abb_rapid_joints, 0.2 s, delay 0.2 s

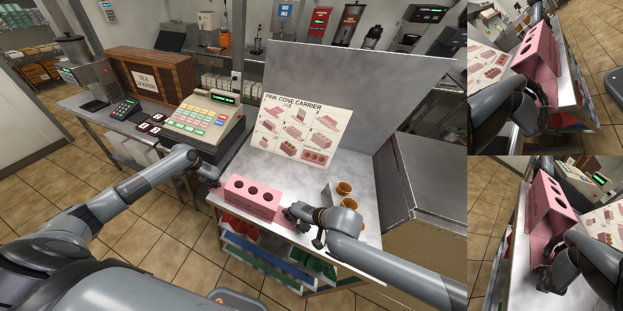R joints 29 69 -72 123 31 -34 30, 441 -130 889, -1 -1 -100, 66 75 -1, 11, tips 17 26 107, 25 62 109, 6 44 74, -13 40 67. L joints 14 49 -25 99 80 -67 -56, 509 237 889, 0 0 -100, -23 97 0, 0, tips 16 -36 107, 24 -50 108, 6 -45 63, -14 -43 56. Torso joints 773. Base. Camera 127 23 1530, 67 20 -72, 28 -96 0
T_ROB_R: MoveAbsJ [29.0,68.8,-71.7,123.0,30.8,-33.6,30.0], vmax, fine, tool0;
T_ROB_R: g_MoveTo 11.0;
T_ROB_R: Set_thumb [17.4,25.6,107.3];
T_ROB_R: Set_index [25.3,62.3,109.1];
T_ROB_R: Set_middle [5.6,44.0,74.5];
T_ROB_R: Set_ring [-13.1,40.3,66.7];
T_ROB_L: MoveAbsJ [14.0,49.2,-24.7,99.3,80.0,-67.0,-55.5], vmax, fine, tool0;
T_ROB_L: g_MoveTo 0.0;
T_ROB_L: Set_thumb [16.2,-35.9,107.3];
T_ROB_L: Set_index [24.2,-49.9,108.4];
T_ROB_L: Set_middle [5.6,-45.0,63.3];
T_ROB_L: Set_ring [-13.6,-42.8,56.2];
Set_torso [773.4];
Set_base [0.0,0.0,0.0];

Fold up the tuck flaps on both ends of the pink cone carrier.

T_ROB_R: MoveAbsJ [33.4,71.5,-75.5,122.6,39.2,-28.7,20.6], vmax, fine, tool0;
T_ROB_R: g_MoveTo 3.3;
T_ROB_R: Set_thumb [17.4,30.9,107.2];
T_ROB_R: Set_index [25.4,58.1,109.1];
T_ROB_R: Set_middle [5.6,44.0,75.1];
T_ROB_R: Set_ring [-13.1,40.4,67.0];
T_ROB_L: g_MoveTo 0.3;
T_ROB_L: Set_thumb [20.2,-43.8,103.3];
T_ROB_L: Set_index [24.2,-42.9,103.5];
T_ROB_L: Set_middle [5.6,-45.1,63.0];
T_ROB_L: Set_ring [-13.5,-43.0,56.0];
